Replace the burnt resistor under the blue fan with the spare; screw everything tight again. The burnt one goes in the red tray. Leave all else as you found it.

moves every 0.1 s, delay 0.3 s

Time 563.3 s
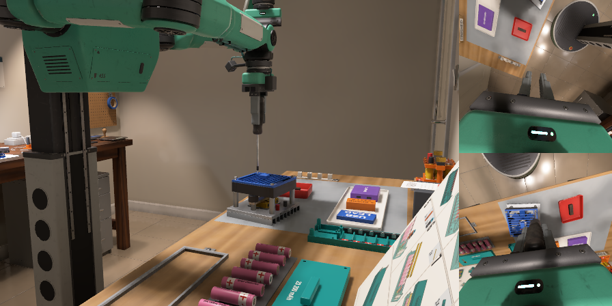C509 R520523512501600500555499583029e474462431 L527472569499600500402499518018e512446656

R498491500500508501500
R498492500500477501500
R499496500501454500500
R499499499501444499500
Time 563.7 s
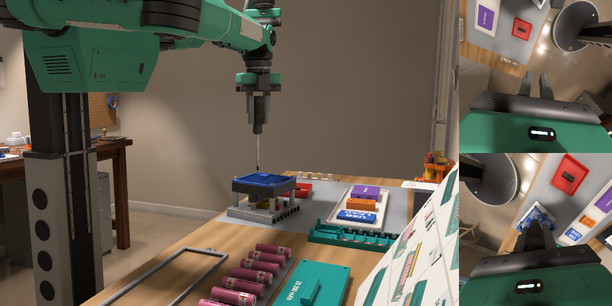C509 R520522512500600500597500525029e474464431 L527472569499600500402499518018e512446656

R499499499501442499500
R499499499500441499500
R499499500500442499500
R498499500501442500500
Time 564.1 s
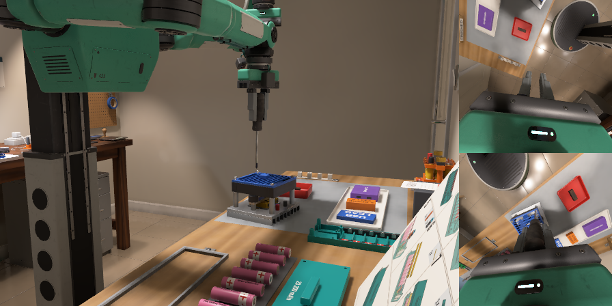C509 R520521512499600500569501573029e474462432 L527472569499600500402499518018e512446656

R498498500501441500500
R499498500501441499500
R499499500501441499500
R498499499501441499500
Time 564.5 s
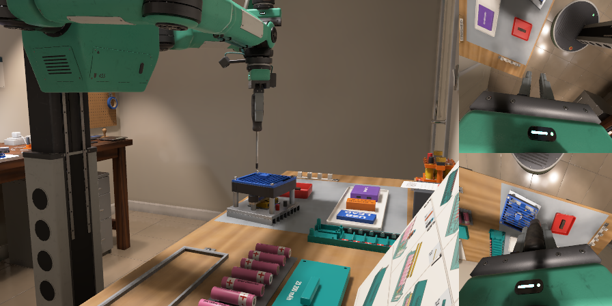C509 R520521512499600499488500599029e475460432 L527472569499600500402499518018e512446656

R498499499500442500500
R498499500500441500500
R498499500501441500500
R498499500501442499500
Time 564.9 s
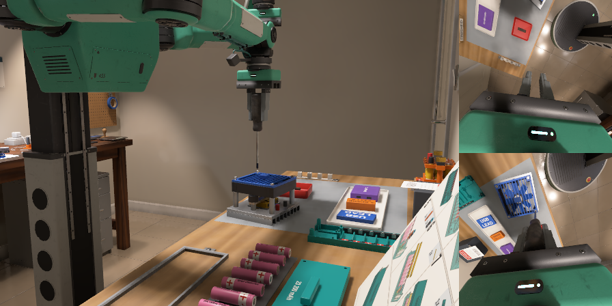C509 R520520512500600500415500553029e475458431 L527472569499600500402499518018e512446656

R498499499501442499500
R498498499500441500500
R498498500500442500500
R499499500501442500500
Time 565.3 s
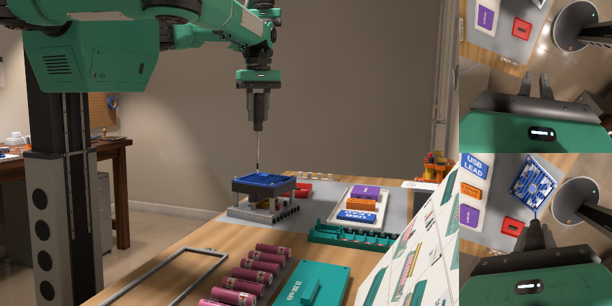C509 R520521513501600500409501458029e475457431 L527472569499600500402499518018e512446656

R499499499501441499500
R498499499500441499500
R498499499500445499500
R498499499500466500500
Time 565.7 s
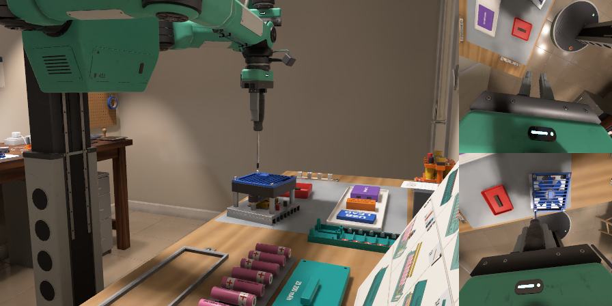C509 R520520513500600500465500406029e475456432 L527472569499600500402499518018e512446656

R498499499500488500500
R499499500
hold
hold
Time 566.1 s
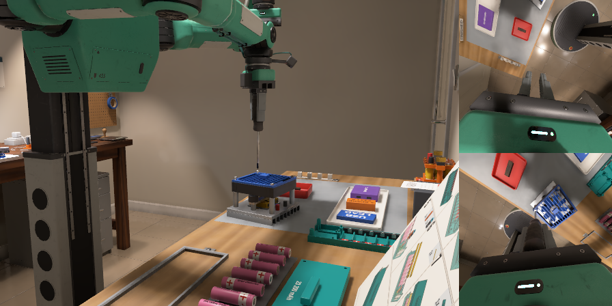C509 R520521512500600500536500407029e475455431 L527472569499600500402499518018e512446656

R498502500
R498505499500504500500
R498505499500525500500
R498502500500546500500
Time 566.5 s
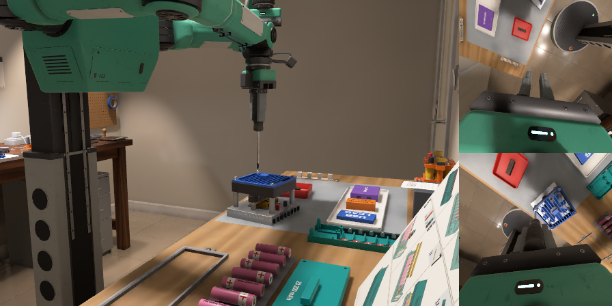C509 R520521512500600500538500408029e475456432 L527472569499600500402499518018e512446656

R499501500499556500500
R499500499499558500500
R499500499499559500500
R499500499499559500500
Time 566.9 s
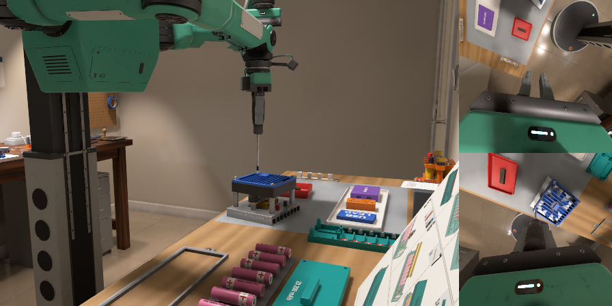C509 R520523512500600500503500400029e475457432 L527472569499600500402499518018e512446656

R499500498499558500500
R499500498499558500500
R498500498499559500500
R498500498498559500500
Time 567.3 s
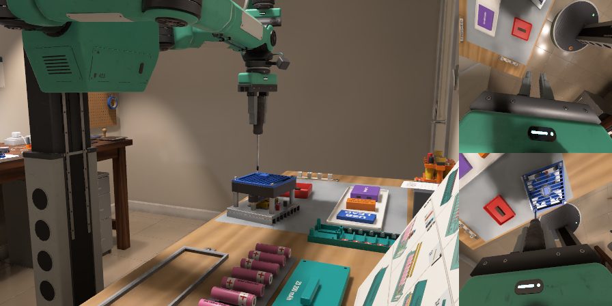C509 R520523513500600500425500434029e475458432 L527472569499600500402499518018e512446656

R499500498498558501500
R499500498498558501500
R498500498498559501500
R497500498498559501500
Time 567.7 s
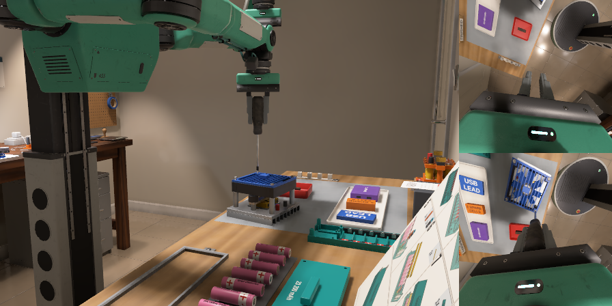C509 R520523513501600501401501517029e474460431 L527472569499600500402499518018e512446656

R497500498499558501500
R497500498499558502500
R497500499499559502500
R497500499499559502500
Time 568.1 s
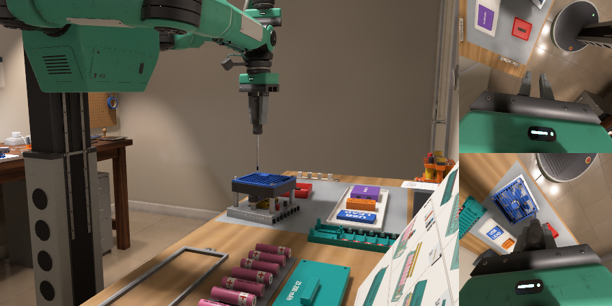C509 R520523513501600500460500592029e474463431 L527472569499600500402499518018e512446656

R497500499499558502500
R497500499499559502500
R497500500499558502500
R497499500500554502500
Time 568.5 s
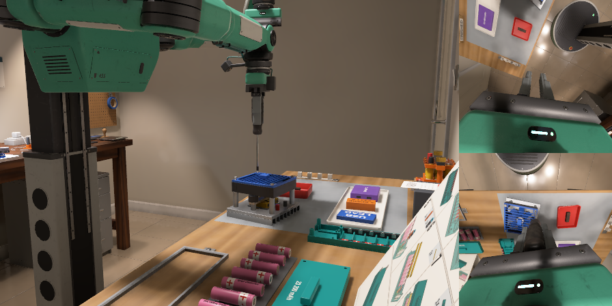C509 R520523512501600500546499589029e474465431 L527472569499600500402499518018e512446656

R497495500500534501500
R498491500500508501500
R498492500500477501500
R499496500501453500500
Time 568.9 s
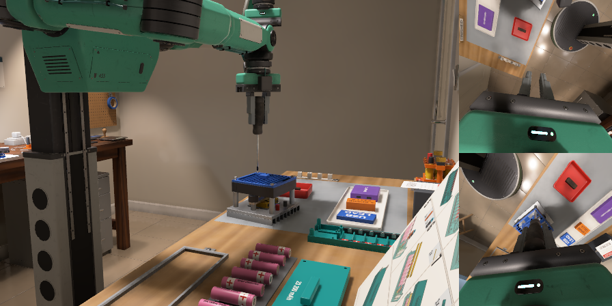C509 R520523512500600500596500528029e473467431 L527472569499600500402499518018e512446656

R499499499501444499500
R499499499501443499500
R499499499500442499500
R499499500500441499500
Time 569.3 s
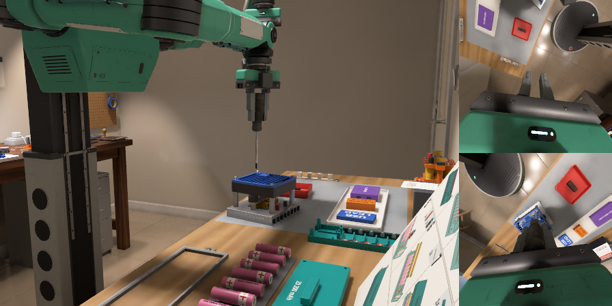C509 R520521512499600500582501557029e474465432 L527472569499600500402499518018e512446656

R498498500501442500500
R498498500501441500500
R499499499501441499500
R498499500501441499500
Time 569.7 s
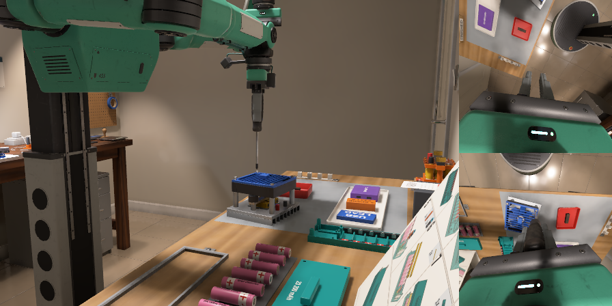C509 R520521512500600499498501600029e474462432 L527472569499600500402499518018e512446656

R498499500500442500500
R498499500500442500500
R499499500501441499500
R499499499501441499500
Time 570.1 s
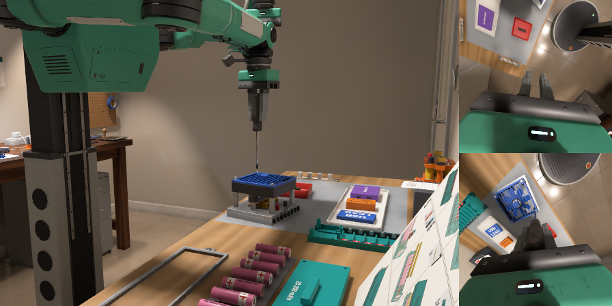C509 R520521512500600500429500570029e474460431 L527472569499600500402499518018e512446656

R498499499500441500500
R498498499500442500500
R498498500501442500500
R498499500501441500500
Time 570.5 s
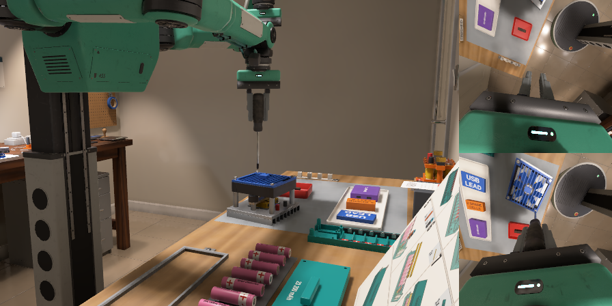C509 R520521512500600500402500478029e475458432 L527472569499600500402499518018e512446656

R498499499501441499500
R498499499501441499500
R498499499500442500500
R498499500500446500500
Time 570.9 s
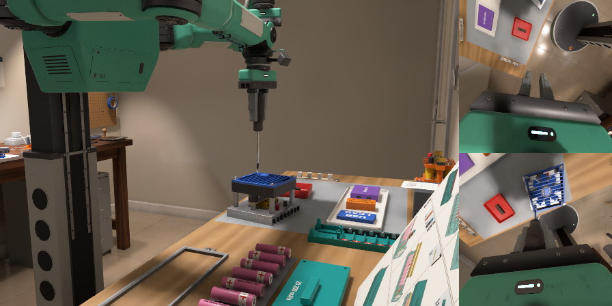C509 R520521512500600500455500411029e475457431 L527472569499600500402499518018e512446656

R499499500500466499500
R499499499500488499500
R498498499500498500500
hold
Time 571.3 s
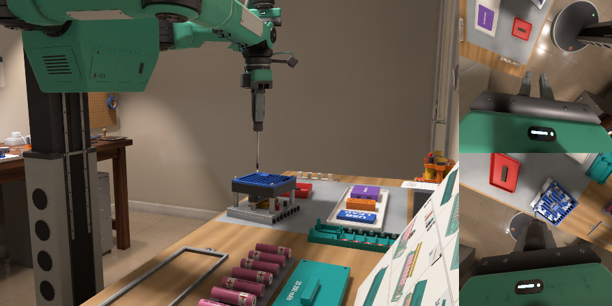C509 R520521512500600500534500406029e475456431 L527472569499600500402499518018e512446656

hold
R499503499
R498506499500504500500
R498505499500524500500
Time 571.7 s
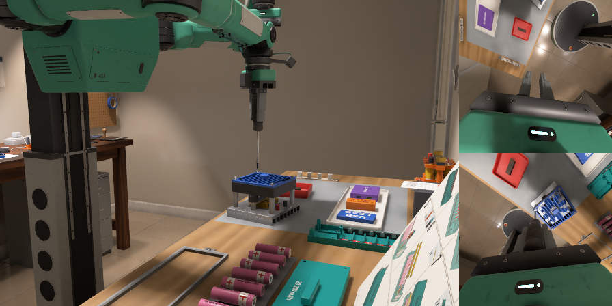C509 R520520512500600500538500408029e475456431 L527472569499600500402499518018e512446656

R498502499500546500500
R498501499499556500500
R499501499499559500500
R499501499499559500500
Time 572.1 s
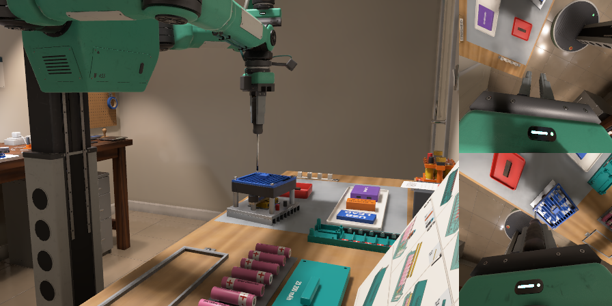C509 R520522512500600500523500403029e475457431 L527472569499600500402499518018e512446656

R499500499499559501500
R499500498499558501500
R499500498499558500500
R498500498498559500500
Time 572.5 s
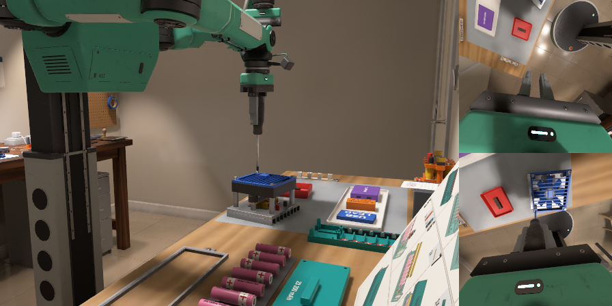C509 R520523513500600501432501426029e474459431 L527472569499600500402499518018e512446656

R498500498498559501500
R498500498498559501500
R498500498498558501500
R498500498498558502500
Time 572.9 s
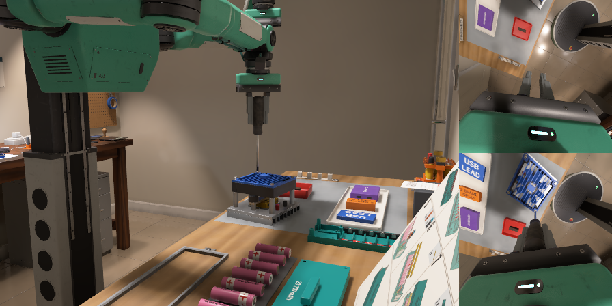C509 R520523513501600501400501495029e474461431 L527472569499600500402499518018e512446656

R498500498498559502500
R497500498498558502500
R497500498498558502500
R497500498499559502500
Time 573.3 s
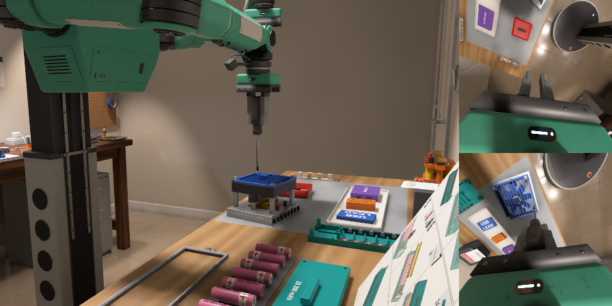C509 R520523512501600501441500581029e474464431 L527472569499600500402499518018e512446656

R497500498499558502500
R497500499499558502500
R497500499499558502500
R497500499499559502500
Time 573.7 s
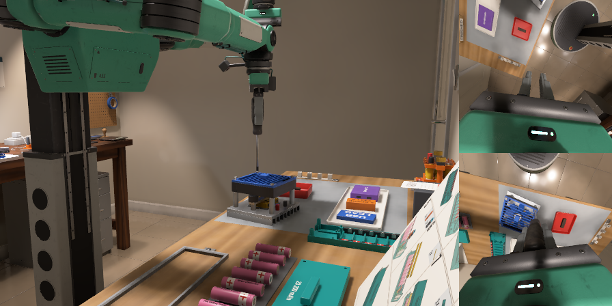C509 R520523512501600501515499599029e474465431 L527472569499600500402499518018e512446656

R497499500499554502500
R497495500500534501500
R497491500500508501500
R498492499500477501500
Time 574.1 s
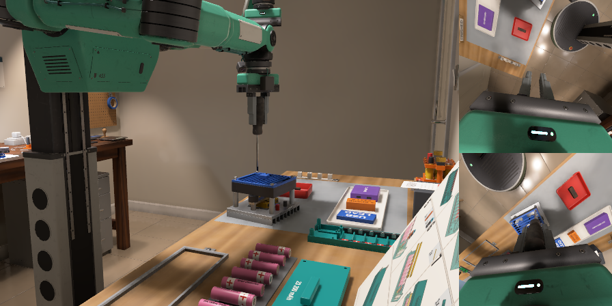C509 R520523512501600500586499551029e473468431 L527472569499600500402499518018e512446656

R499496500500453500500
R499498500501444499500
R499499499501442499500
R499499499501441499500
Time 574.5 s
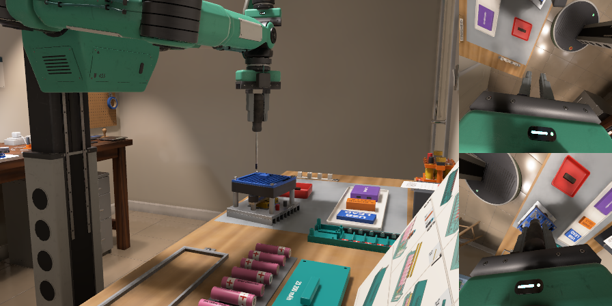C509 R520521512499600500588501547029e474467432 L527472569499600500402499518018e512446656

R499499500501442499500
R498499500500442499500
R498499500500441500500
R498498500501442500500
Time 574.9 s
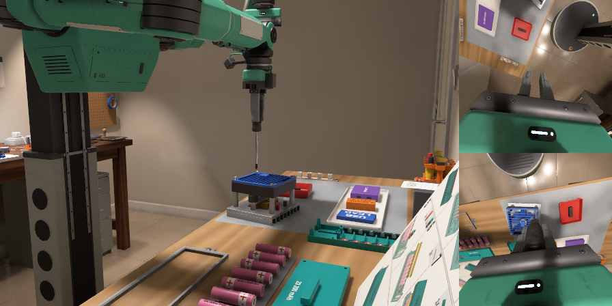C509 R520521512500600500530500595029e474465431 L527472569499600500402499518018e512446656

R499499500501442499500
R499499499501441499500
R498499499500441500500
R498498499500442500500
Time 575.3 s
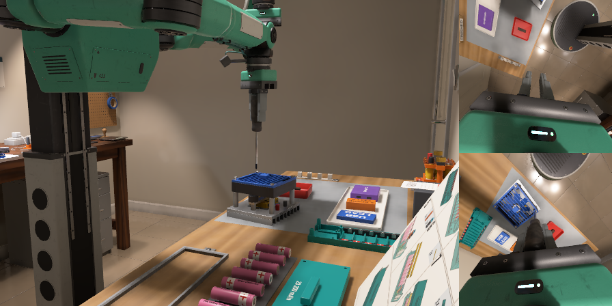C509 R520521512500600500437500578029e474461431 L527472569499600500402499518018e512446656

R498499500501442499500
R498499500501441499500
R498499499500442500500
R498499500500441500500
